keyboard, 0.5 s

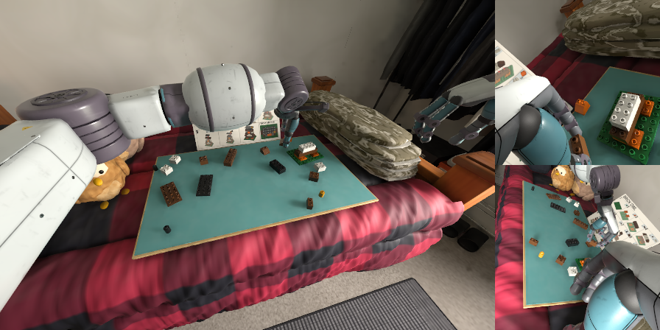R 512 238 373, 0 100 -1, -94 1 35, 45, tips 21 25 153, 34 91 155, 9 91 155. L 155 368 551, 1 100 -1, -23 -1 -97, 14, tips 22 -33 153, 24 -80 155, 9 -56 79. Camera 481, 0 68 74, 100 0 0

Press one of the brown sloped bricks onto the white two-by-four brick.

L> d30 s1 q20 x14
